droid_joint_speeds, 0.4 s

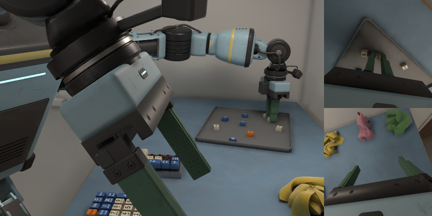R joints -24 146 61 80 -71 55 18, 690 -207 209, 52 22 -83, 39 -92 1, 110. L joints 130 61 -108 45 -80 86 22, 542 651 18, 0 0 -100, 64 -77 0, 18. Torso joints 342. Base. Camera 805 -443 363, -50 82 -28, 85 52 1

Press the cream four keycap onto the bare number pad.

[0.00, 0.00, 0.00, 0.00, 0.00, 0.00, 0.00, 0.00, 0.04, 0.00, 0.01, 0.00, -0.02, 0.04, 0.00, 0.90, 0.000, 0.000, 0.000, 0.000]
